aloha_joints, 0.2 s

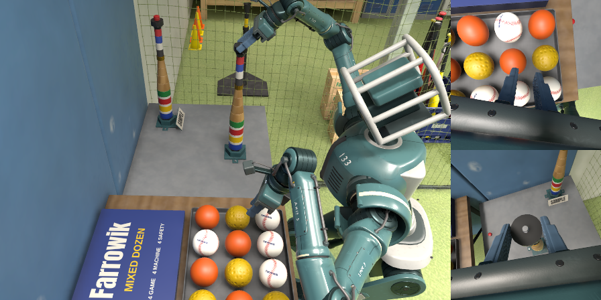R joints 147 54 -101 94 -79 86 34, 482 -276 481, 70 9 -71, 12 -99 0, 46. L joints 110 69 -65 132 104 -103 58, 345 249 294, 42 -6 -91, -13 -99 0, 24. Torso joints 200. Base. Camera 305 870 1030, 14 -74 -66, -98 -21 2
[1.920, 1.206, -1.142, 2.311, 1.818, -1.799, 1.017, 0.22, 2.573, 0.942, -1.765, 1.641, -1.373, 1.498, 0.590, 0.42, 0.200, 0.000, 0.000, 0.000]

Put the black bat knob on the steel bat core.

[1.920, 1.206, -1.143, 2.311, 1.817, -1.799, 1.016, 0.22, 2.598, 0.886, -1.800, 1.659, -1.443, 1.550, 0.797, 0.29, 0.200, 0.000, 0.000, 0.000]
